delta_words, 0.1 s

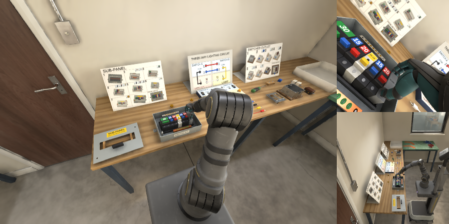R 133 606 536, -1 100 0, -32 0 95, 43, tips 12 10 105, 18 66 105, 4 66 105. Base. Camera 681, 0 74 68, 100 0 0

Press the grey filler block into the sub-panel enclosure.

R down 4 away 1 tipaway 0 close 15t501517497i500491499m501493498
